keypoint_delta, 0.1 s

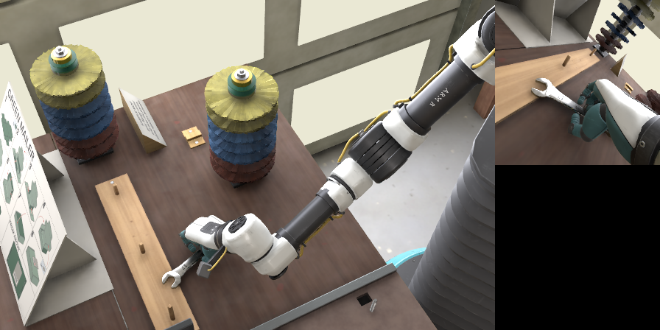R -108 1239 661, -11 99 -1, -74 -8 67, 11, tips 17 28 107, 18 65 108, 7 43 74, -10 40 66, -21 39 59. Base. Camera 1242, 0 81 59, 100 0 0

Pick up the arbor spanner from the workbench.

R502504499498500509508501500t500505500i500495500m500500500r500500500l500500499 B500500500
